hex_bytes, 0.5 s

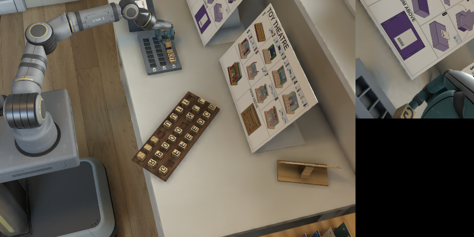R -1 1198 1127, 21 97 -15, 95 -16 26, 9, tips 13 24 104, 13 54 105, 5 38 53. Base. Camera 1255, 3 84 54, 100 -3 0

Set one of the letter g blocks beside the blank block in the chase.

8317D58A77EC81C808FFF800800800800800800800800800800800800
